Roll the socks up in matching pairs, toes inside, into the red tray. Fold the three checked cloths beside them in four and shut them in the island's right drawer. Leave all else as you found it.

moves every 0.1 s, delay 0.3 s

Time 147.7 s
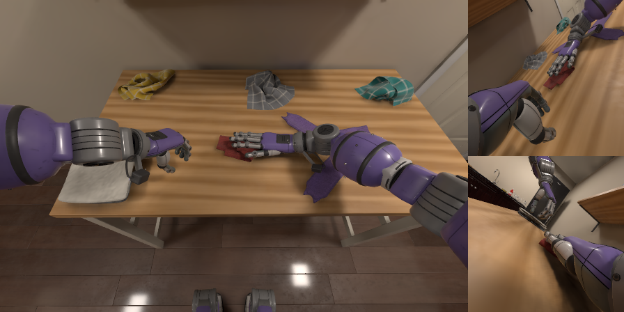C557 R519638337451587508414450514029t556604574i527644596m504653602r483645598e589576273 L463612316501600501443501418032t515477624i521430625m504430625r487430621e385536267 E500557

R500484500
R500484500
R500484500
R501482500
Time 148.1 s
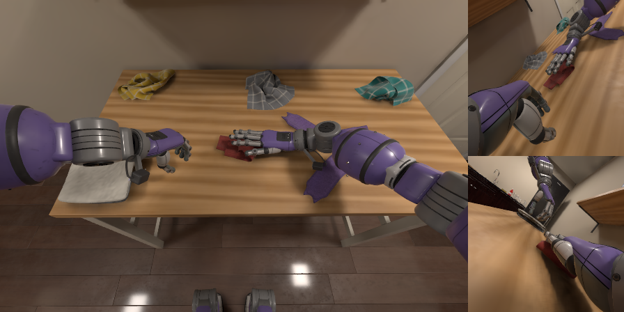C557 R519634337451587508414451514029t556604574i527644596m504653602r483645598e592574273 L463612316501600501443501418032t515477624i521430625m504430625r487430621e385535267 E500557

R500475501500500499500e512485503
R499466503500500497500e514478507
R498461505499500497500e513475508
R499461505499500497500e511476508
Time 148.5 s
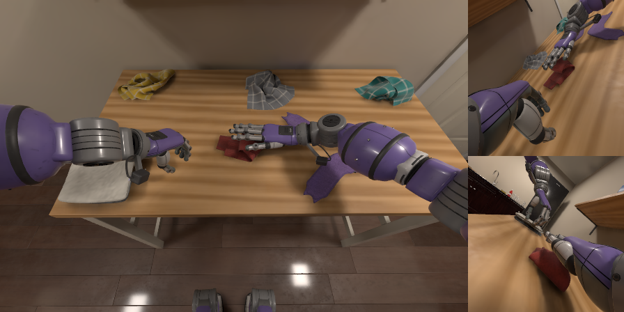C557 R519626337452587508414451514029t556604574i527644596m504653602r483645598e596570273 L463612316501600500443501418032t515477624i521430625m504430625r487430621e385535267 E500557

R499461505499500496500e509475508
R499465503499499496500e507477507
R499477502
R500491501
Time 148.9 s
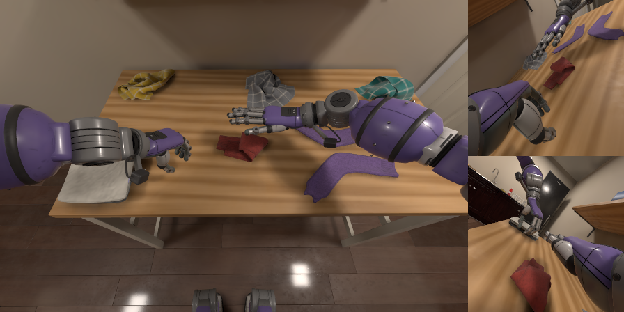C557 R518609339457590507411456515029t556604574i527644596m504653602r483645598e601559276 L463612316501600500443501418032t515477624i521430625m504430625r487430621e385535267 E500557

R500499500500500500500
hold
hold
Rr500501498
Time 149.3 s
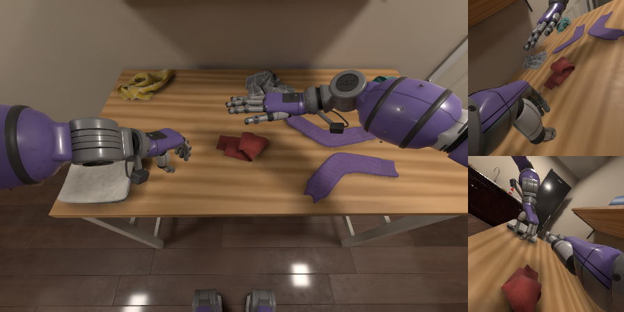C557 R518603340458591507411458515029t556604574i527644596m504653602r483645598e602555278 L463612316501600500443501418032t515477624i521430625m504430625r487430621e385535267 E500557

Rt510492505i499495506m500498503
Rt522468520i497486514m500487511r501496504
Rt513438538i496471523m500476518r502484515
Rt479417544i496471520m500463518r504476519
Rt442417528i497481511m500468511r504471517
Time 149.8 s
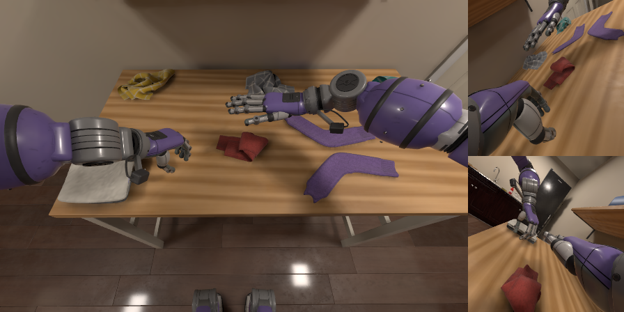C557 R518603340458591507411458515035t568593581i525638603m504649607r483645597e602555278 L463612316501600501443501418032t515477624i521430625m504430625r487430621e385535267 E500557

Rt451449512i499489505m500480505r502483509
Rt473472498r501487505
Rt492489497i500497501
Rt493501500i500497501m500496500r500493501
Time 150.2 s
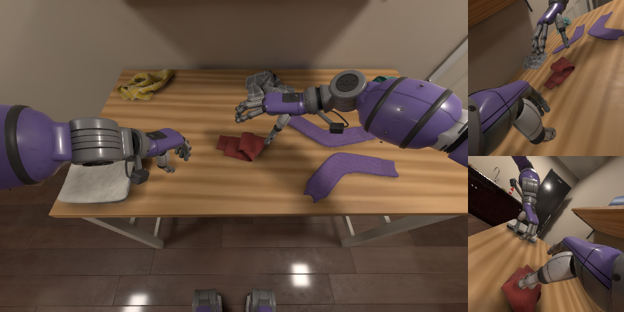C557 R518603340458591507411458515095t527498626i521609623m504609625r487614619e602555278 L463612316501600501443501418032t515477624i521430625m504430625r487430621e385535267 E500557

R498502501500500499500t494511501i500492501m500491500r500490500
R495503501500501498500t496515501i500489501m500488500r500488500
R494504501500501498500t499511500m500488500r500488500
R494503501500501498500t500509499i500495498m500488500r500487500
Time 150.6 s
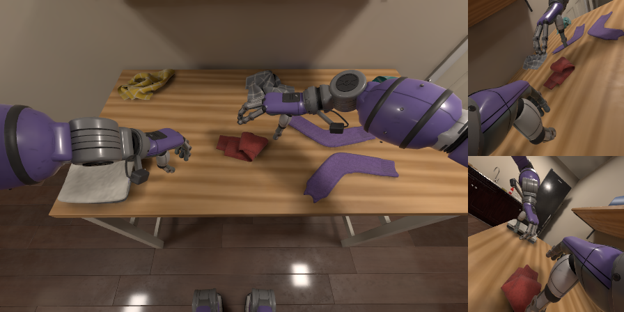C557 R518604340459591507410458515092t516494625i521600626m504602625r487603622e602555278 L463612316501600501443501418032t515477624i521430625m504430625r487430621e385535267 E500557

R495504501499501498500t500510500i500494499m500488500r500488500
R494504501499500497500t500506500i500491500m500494500r500495500
R494504501500500497500t500504500i500495500m499495500r500495500
R494503502500501498500i500496500m499497500
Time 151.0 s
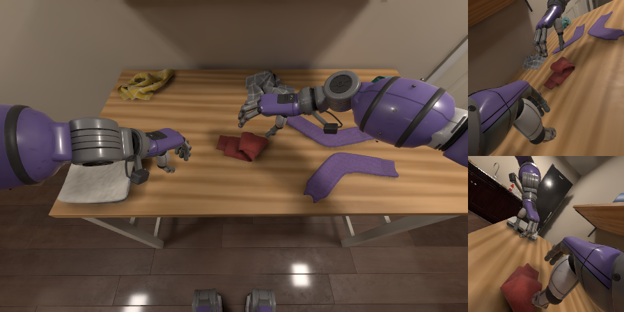C557 R516605340462592507409461516064t515509624i521590626m505586625r487586621e600555279 L463612316501600501443501418032t515477624i521430625m504430625r487430621e385535267 E500557

R495504501499501498500t500499500i500501500m500499500
R495504501500501498500t500504500i500498500m500499500
R494504501500501498500t500501500
R494504501500501497500t500502500i500499500m500498500
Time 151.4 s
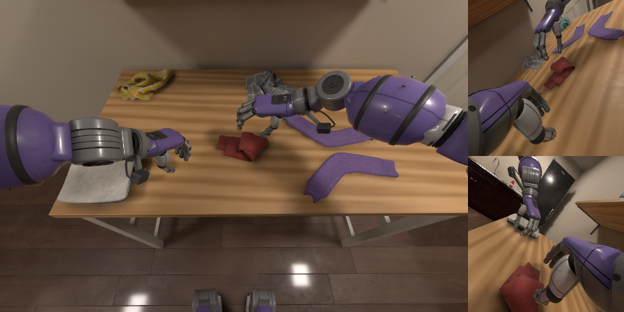C557 R513607341465594506408465517055t515513624i521583626m504581626r487581621e598555281 L463612316501600501443501418032t515477624i521430625m504430625r487430621e385535267 E500557

R495504501t500499500i500498500m500499500
R495504501500500498500
R496506500499500497500
R498507500499500497500
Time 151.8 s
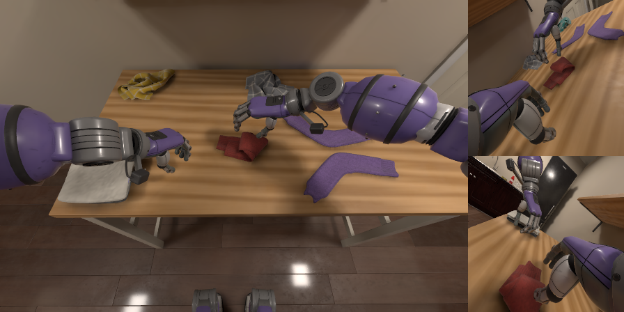C557 R511609341468595507407468518052t515514625i521582626m504580626r487581621e597554283 L463612316501600501443501418032t515477624i521430625m504430625r487430621e385535267 E500557

R500508500499500497500
R500508500
R499508500500500498500
R499509500500500498500
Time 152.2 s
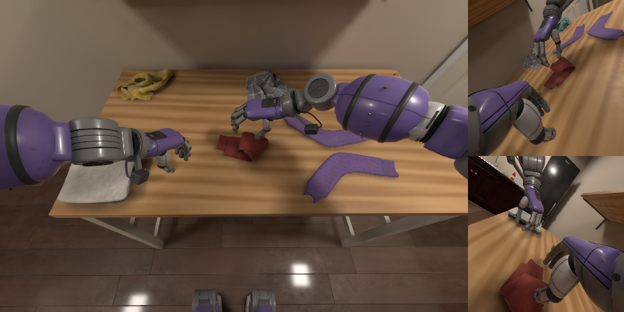C557 R510612341472596505406472519052t515514624i521581626m504580626r487581621e595554285 L463612316501600501443501418032t515477624i521430625m504430625r487430621e385535267 E500557

R499508500
R500508500e498500502
R501508500e498500501
R500508500e498503500
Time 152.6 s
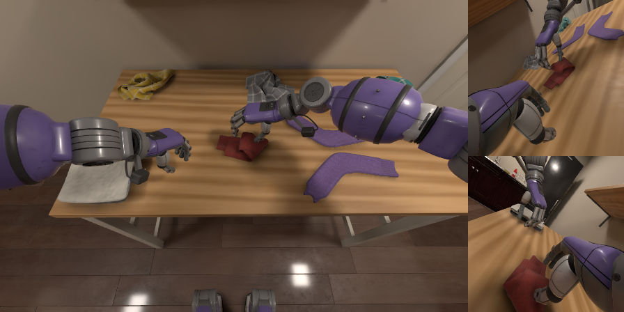C557 R510615341474596505405474519052t515514624i521581626m504580626r487581621e594555285 L463612316501600501443501418032t515477624i521430625m504430625r487430621e385535267 E500557

R500508500
R500508500
R500505500
hold
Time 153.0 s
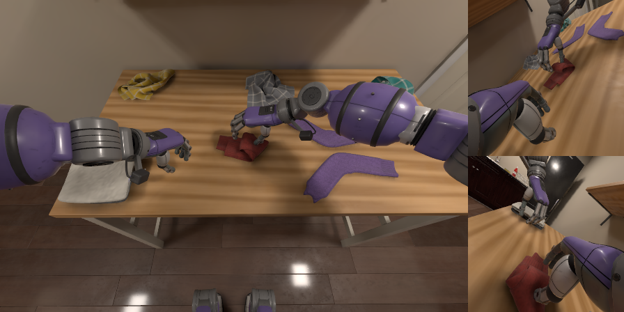C557 R510618341474596505405474519052t515514624i521581626m504580626r487581621e593556285 L463612316501600500443501418032t515477624i521430625m504430625r487430621e385535267 E500557

Rt499499500
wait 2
R500501500500500502500t500502500i500497500m500497500r500497500
R501501500501500503500t500508500i500492500m500491500r500492500
R502501500501500505500t500511500i500488500m500488500r500488500
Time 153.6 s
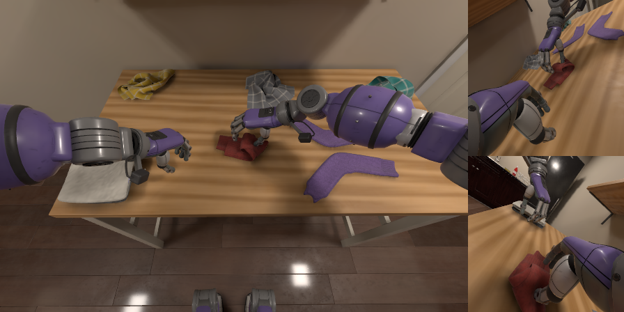C557 R510619341474597505405474519051t515514624i521581626m504580626r487581621e593557285 L463612316501600501443501418032t515477624i521430625m504430625r487430621e385535267 E500557

R502501500501500505500t500511500i500487500m500487500r500488500
R502502500501500505500t500510500i500488500m500492500r500488500
R502502499501500505500t500508500i500493500m500494500r500495500
R502501500501500505500t500502499i500496499m500497499r500493500
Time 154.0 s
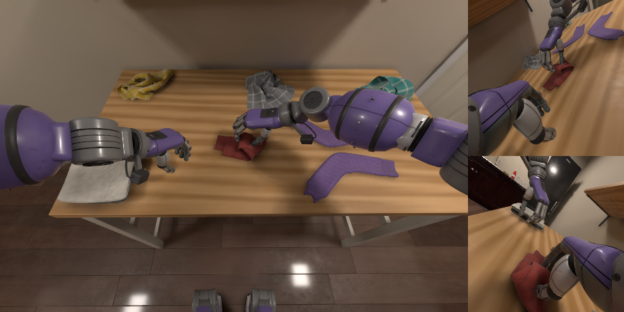C557 R511619341469595506407468518029t515524624i521568626m504568626r487569622e593559283 L463612316501600501443501418032t515477624i521430625m504430625r487430621e385535267 E500557

R502501500501500505500t501506498i500494498m500495499r500492500
R501502499501500505500t501510497i500491497m500494498
R501502500501500505500
R501502500501500505500
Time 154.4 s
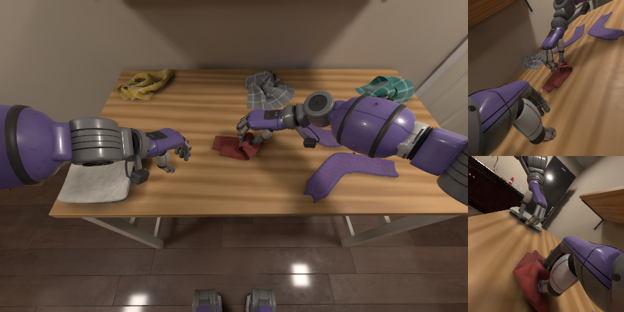C557 R511620341463592508409462518016t515531624i521561625m504561625r487559622e594563281 L463612316501600501443501418032t515477624i521430625m504430625r487430621e385535267 E500557

R501502500501500505500i499495499r500499500
R501502499501500505500
R501502500501500505500r500499500
R501502500501501504500t501505499i500496499m500498500r500499500
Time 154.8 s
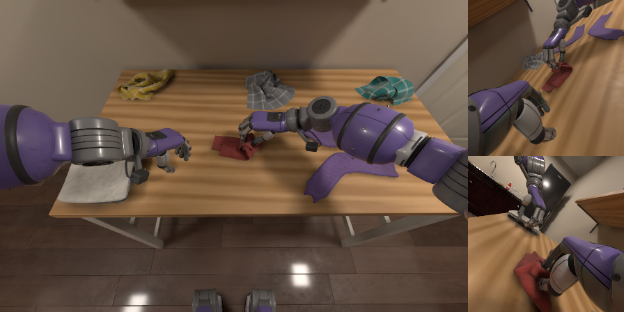C557 R511620341456589509412455517009t515534623i521558625m504559624r487555622e594566278 L463612316501600501443501418032t515477624i521430625m504430625r487430621e385535267 E500557

R501502500500500504500t501503500
R500501500500500503500t501502500i500497499r500499500
Rt501501500r500498500
Rt501500500
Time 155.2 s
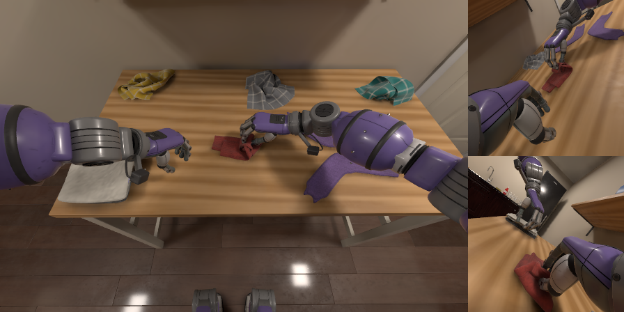C557 R512620341450586510415449517009t515534623i521558625m504559625r487554622e593569276 L463612316501600501443501418032t515477624i521430625m504430625r487430621e385535267 E500557

Ri500498500m500499500
Rt501499501
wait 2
R501498499500500497500i500497499m500498500r500499500
R502495499499500494500
R502493499498500493500
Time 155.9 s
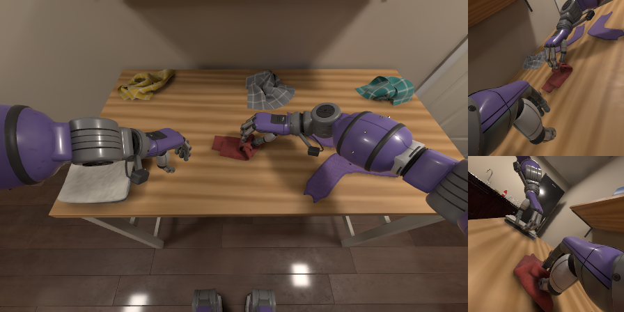C557 R512620341449586510416448517011t515533624i521559626m504559625r487553622e593570276 L463612316501600501443501418032t515477624i521430625m504430625r487430621e385535267 E500557

R502492499498500493500t500501500r500499500
R502492499499500493500
R503492498499500492500i500497500e506481508
R503492498498500490500m501499500e505477510
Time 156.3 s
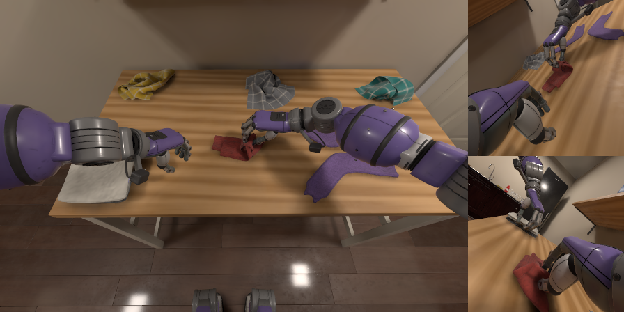C557 R513618341457590508412457518012t515531625i521558626m504557626r487552622e596565278 L463612316501600501443501418032t515477624i521430625m504430625r487430621e385535267 E500557

R503493499497500489500t500503499r500499500e502476512
R503494498497500488500m500498499
R503494498497500487500
R503494498497500486500
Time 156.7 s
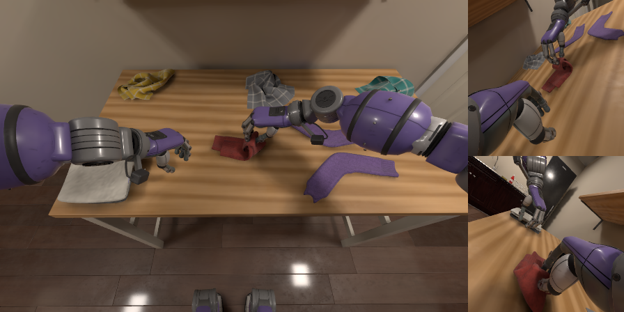C557 R515615340470595506407469519011t515531625i521557626m504557626r487551622e598556282 L463612316501600501443501418032t515477624i521430625m504430625r487430621e385535267 E500557

R503495498497499487500m500499500
R503494499498499487500
R502495499498500487500
R501497499497500486500
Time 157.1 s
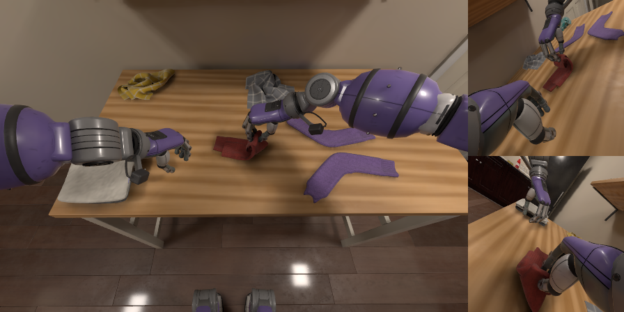C557 R517613339488599502403488520010t515531624i521557626m504556625r487550622e596547286 L463612316501600501443501418032t515477624i521430625m504430625r487430621e385535267 E500557

R500499499497500486500
R500500500497500486500
R500501499497500486500
R499502499497500485500e480486514
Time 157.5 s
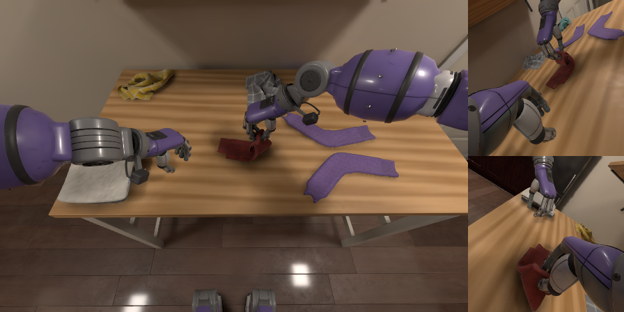C557 R518612338508600498402508519010t515531624i521557626m504556626r487550622e592541291 L463612316501600501443501418032t515477624i521430625m504430625r487430621e385535267 E500557

R499501500498500485500
R499501500498500486500
R500501500497500486500
R500502499497500486500
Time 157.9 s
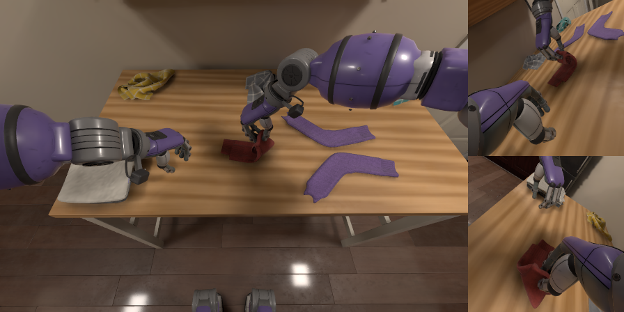C557 R519612338528596495406529519010t515531624i521557626m504556626r487550622e584536297 L463612316500600501443501418032t515477624i521430625m504430625r487430621e385535267 E500557

R499501500497500486500
R499501500498500491500
hold
hold
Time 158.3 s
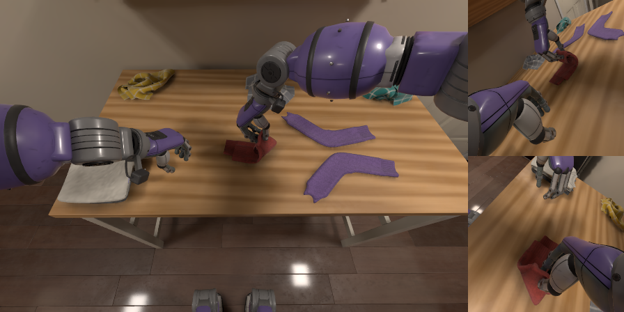C557 R519612338547588491414548517010t515531624i521557626m504556626r487550622e575534301 L463612316500600501443501418032t515477624i521430625m504430625r487430621e385535267 E500557

hold
R500502499499500495500
R500504498498500490500
R499505498498500488500
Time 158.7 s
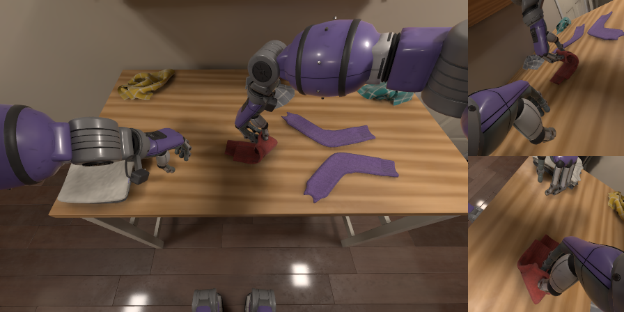C557 R519612338549587490415550517010t515531624i521557626m504556626r487550622e573533302 L463612316501600501443501418032t515477624i521430625m504430625r487430621e385535267 E500557

R499505499498500487500
R500505499498499487500e473499506
R500506499497499488500
R500506499498500492500
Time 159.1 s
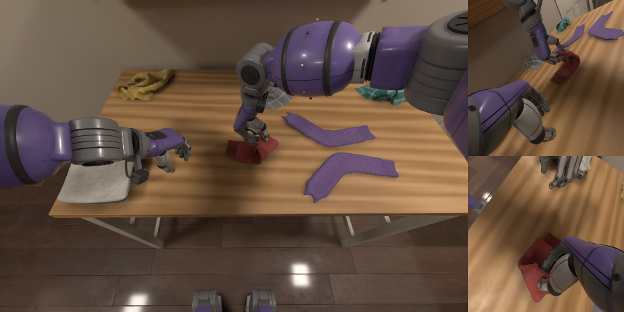C557 R520614337562577488424563516010t515531624i521557626m504556625r487550622e565533304 L463612316501600501443501418032t515477624i521430625m504430625r487430621e385535267 E500557

R501507498
R502506499500500499500
R502507499
R501507499500500499500
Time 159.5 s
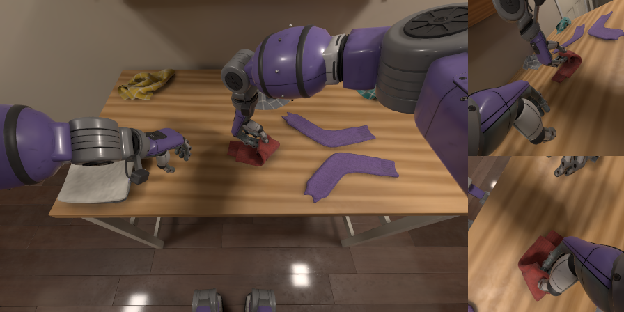C557 R520616336571569486432572513010t515531624i521557626m504556625r487550622e558534305 L463612316501600501443501418032t515477624i521430625m504430625r487430621e385535266 E500557

R501506499
R501503499
hold
hold
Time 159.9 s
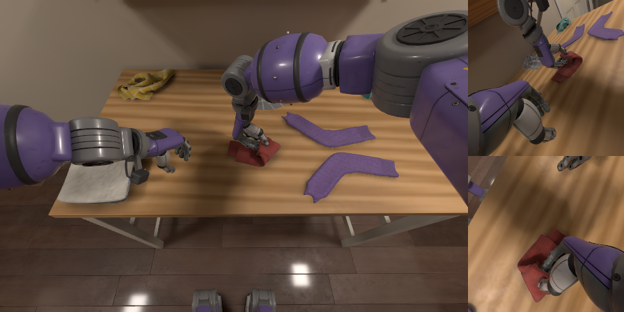C557 R521619336572568486433573513010t515531624i521556626m504556625r487550622e558536305 L463612316501600501443501418032t515477624i521430625m504430625r487430621e385535267 E500557

hold
R500500501500500501500t501501500i499500500m500501500r500502500
R501499501501500503500t500494500i500509500m500510500r500509500
R500498501502500509500t500487500i500516500m500516500r500520501
R498498501503500514500t500486500i500517499m500519500r500523500
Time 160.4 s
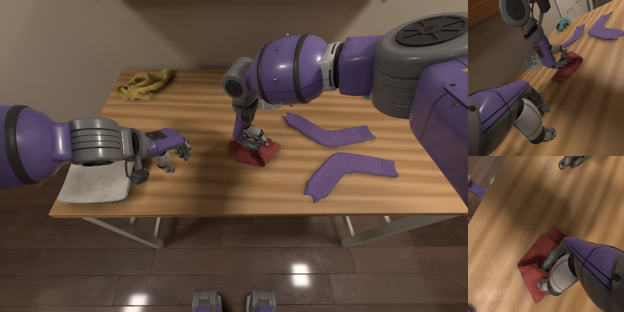C557 R521619336571569486433573513010t515531624i521557626m504556625r487551622e558536305 L463612316501600501443501418032t515477624i521430625m504430625r487430621e385535266 E500557

R497498501503500516500i500513500m500513500r501515499
R497498501503500515500i500507500r500510499
R497498501502500513500e521500494
R496499500502500511500
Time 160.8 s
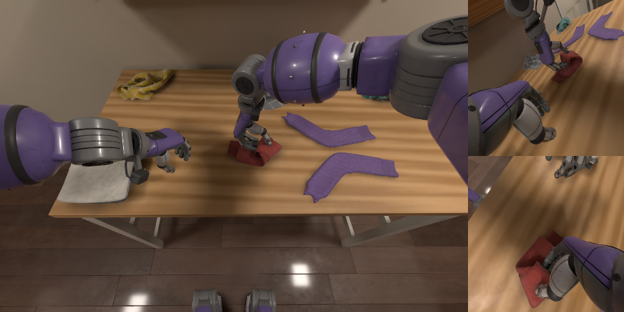C557 R520619336559580489422560516043t515517625i521575626m504576625r488574622e567536303 L463612316501600501443501418032t515477624i521430625m504430625r487430621e385535266 E500557

R496500500502500510500
R496500501501500509500
R496500501501500507500
R496499501501500506500
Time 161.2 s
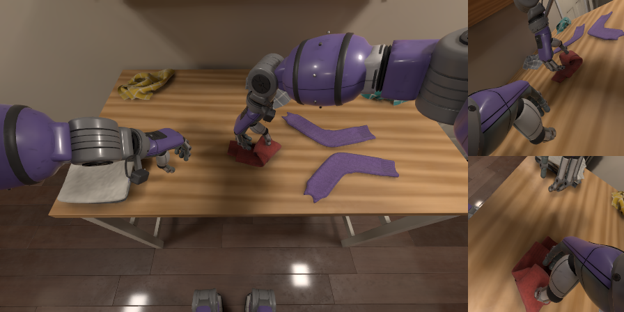C557 R518618337544589492412545518047t515516625i521578626m504578625r487579621e575537301 L463612316501600501443501418032t515477624i521430625m504430625r487430621e385535266 E500557

R496499501501500506500
R496500501501500505500
hold
hold
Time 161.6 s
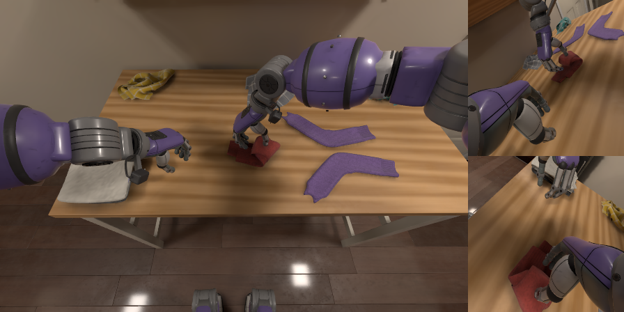C557 R516618337535593493409536518047t515516625i521578626m504578625r487579621e578538299 L463612316501600501443501418032t515477624i521430625m504430625r487430621e385535266 E500557

hold
R499499500501500504500
R498498501502500508500
R498498501502500509500
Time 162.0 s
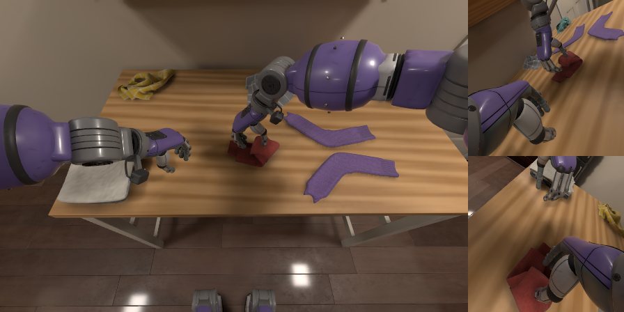C557 R515618337533594493408534518047t515516625i521578626m504578625r487579621e578539299 L463612316501600501443501418032t515477624i521430625m504430625r487430621e385535266 E500557

R497498501502500509500
R497498500501500509500
R497498501501500510500
R497498501502500510500e511505493
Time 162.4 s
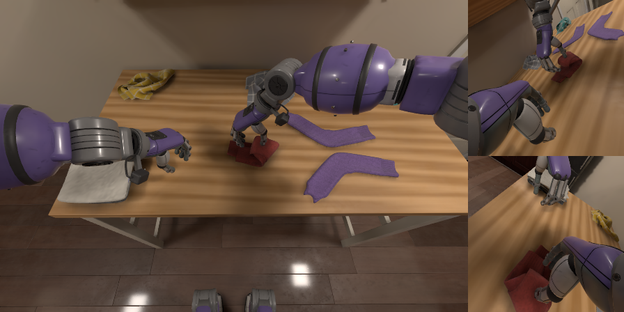C557 R514618338522597496404522519047t515516625i521578626m504578625r487579621e583541297 L463612316501600501443501418032t515477624i521430625m504430625r487430621e385535266 E500557

R497498501503500511500
R496498501502500511500
R496499501502500511500
R496498501502500511500
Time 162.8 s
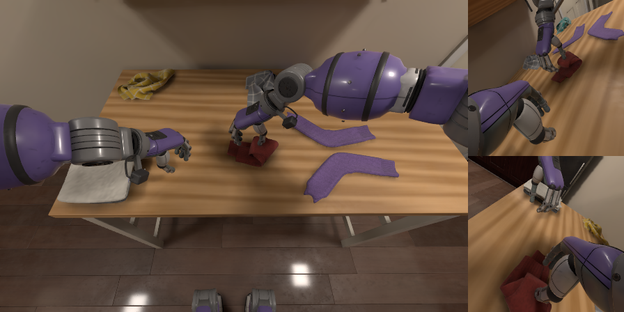C557 R512617338508600499402508519047t515516625i521578626m504578625r487579621e587543294 L463612316501600501443501418032t515477624i521430625m504430625r487430621e385535266 E500557

R496498500502500511500
hold
R499500500501501503500
hold
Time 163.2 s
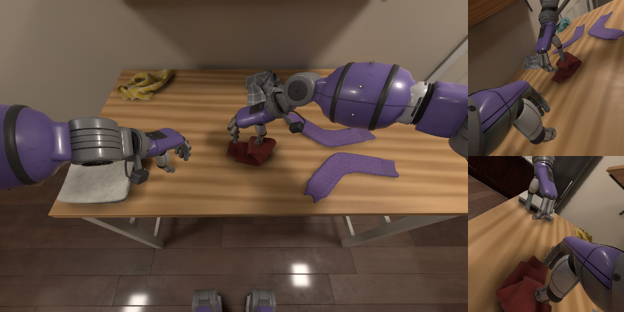C557 R509616339492600502402492519047t515516625i521578626m504578625r487579621e591548290 L463612316501600501443501418032t515477624i521430625m504430625r487430621e385535266 E500557

R500500500500500500500
hold
hold
R496501501501500504500
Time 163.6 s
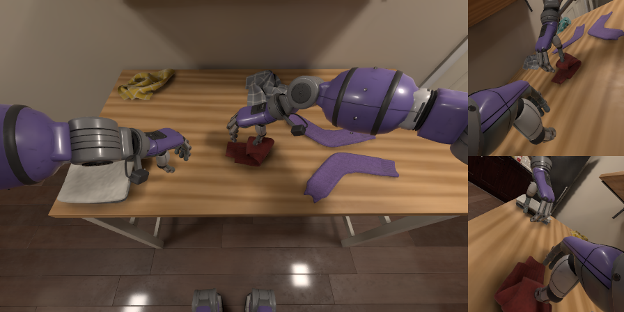C557 R509616339490599502403489520047t515516625i521578626m504578625r487579621e591549289 L463612316501600501443501418032t515477624i521430625m504430625r487430621e385535266 E500557

R493501502501500508500
R492501502501500509500
R492500502502500508500
R495500501502500506500
hold
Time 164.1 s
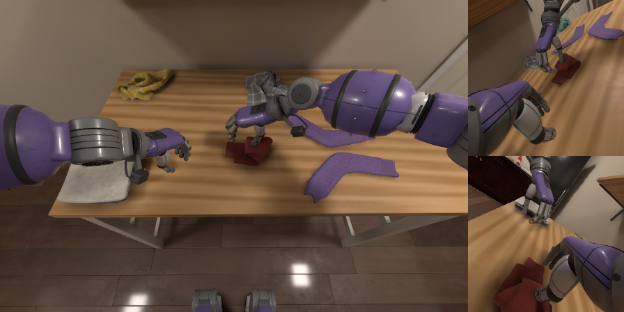C557 R507616339483598503403483519047t515516625i521578626m504578625r487579621e591552288 L463612316501600501443501418032t515477624i521430625m504430625r487430621e385535266 E500557

R500500500
hold
hold
hold
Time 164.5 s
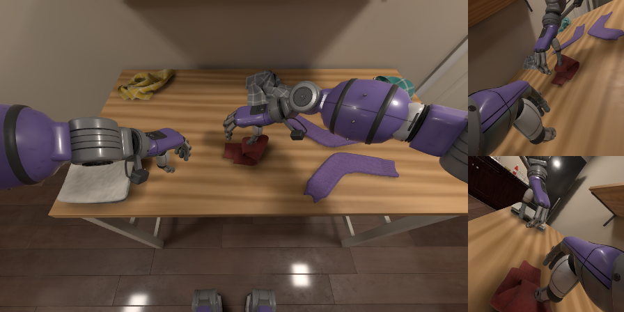C557 R505616340476597505405476519047t515516625i521578626m504578625r487579621e591555287 L463612316501600501443501418032t515477624i521430625m504430625r487430621e385535266 E500557

hold
R499493500500500502500t500497500i500503500m500503500r500503500
R497485501500500504500t500491500i500509500m500509500r500508500e503494500
R497481502501500504500t501489500i500511500m500511500r500511500
R499482501501500504500
R509487498501500504500t500496500
R521492496501500504500
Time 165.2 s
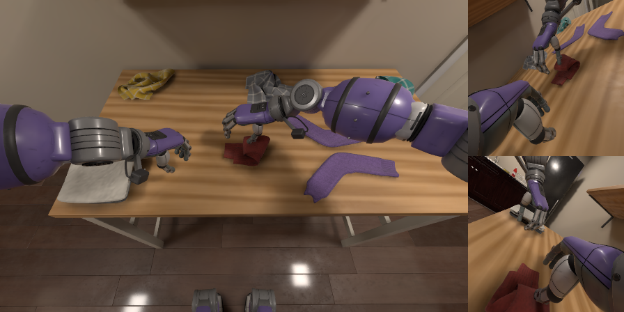C557 R504612340473596505406472519059t514510625i521584626m504584626r487585622e592553287 L463612316501600501443501418032t515477624i521430625m504430625r487430621e385535267 E500557

R527495495501500504500
R528496494500500503500
R527497494500500503500
R525497495500500503500
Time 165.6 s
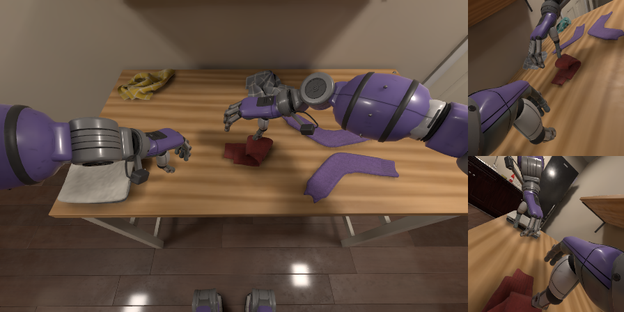C557 R509607339468594507407467519071t515504625i521589626m504590625r487590622e599554282 L463612316501600501443501418032t515477624i521430625m504430625r487430621e385535266 E500557

R517498497
R507499499
hold
hold
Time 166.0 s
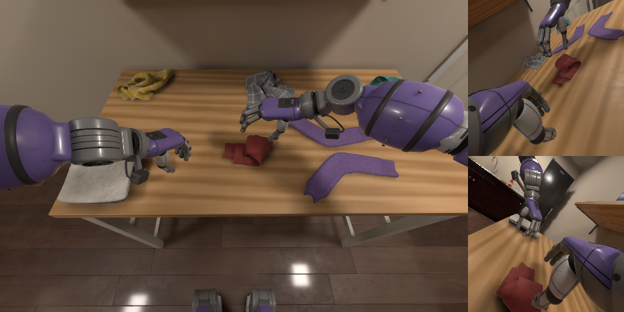C557 R520605337464593508409463519071t515504625i521589626m504590625r487590622e605554275 L463612316501600501443501418032t515477624i521430625m504430625r487430621e385535267 E500557

R500506501500501498500t500498500i500503500m500503500r500502500
R500512501499502497500e498497504
R499515501499502496500t500498500e497497505
R499514501499502495500
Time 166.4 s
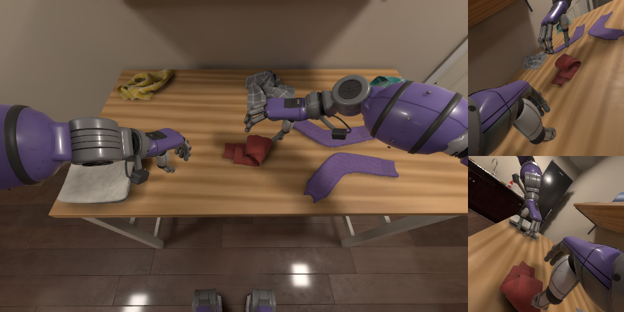C557 R520605337464593507409463519071t515504625i521590626m504590625r487591622e604554275 L463612316501600501443501418032t515477624i521430625m504430625r487430621e385535266 E500557

R499514501499502495500
R500514501499502495500
R500513501
R499509500500501498500
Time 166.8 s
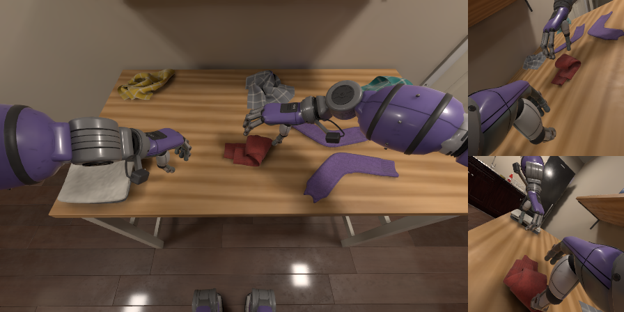C557 R520611337470595507407469522076t515501625i521592626m504592625r487592622e603554277 L463612316501600501443501418032t515477624i521430625m504430625r487430621e385535267 E500557

R499508500
R500507500500500499500
R500508500499500499500
R500508500500500498500
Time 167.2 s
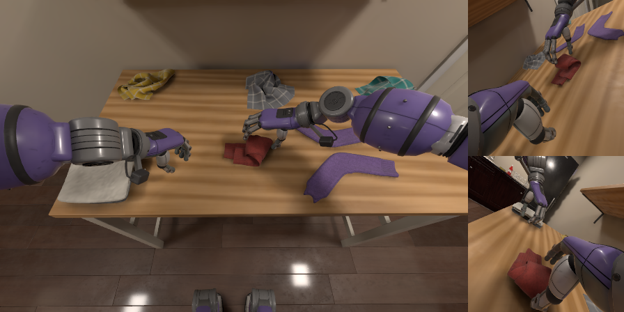C557 R520616337474596507407473524076t515501625i521592626m504592625r487592622e602555278 L463612316501600501443501418032t515477624i521430625m504430625r487430621e385535266 E500557

R500508500
R500507500500500499500
hold
R499502500
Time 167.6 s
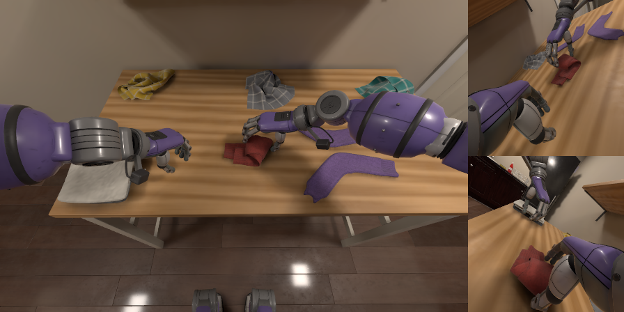C557 R520620337476597506406475524076t515501625i521592626m504592625r487592622e601556279 L463612316501600501443501418032t515477624i521430625m504430625r487430621e385535267 E500557

hold
hold
hold
R500500500500500502500t500502500i500499500m500497500r500497500
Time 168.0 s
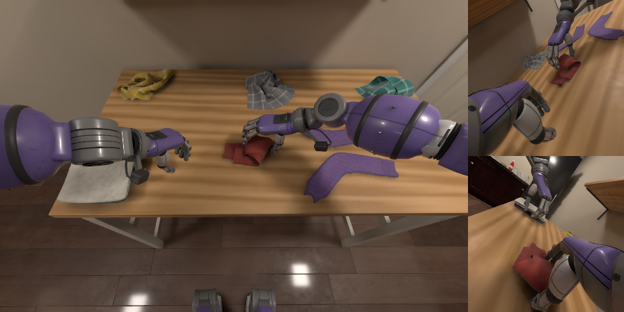C557 R520621338476597506406476524076t515501625i521592626m504592625r487592622e600556279 L463612316501600501443501418032t515477624i521430625m504430625r487430621e385535267 E500557

R500500500501500504500t500508500i500493500m500492500r500491500
R500500500501500504500t500511500i500490500m500488500r500488500
R500500500501500504500t500511500i500490500m500488500r500488500
R499500501501500505500t500510500i500490500m500488500r500488500
R500500501501500505500t500510500i500489500m500488500r500488500
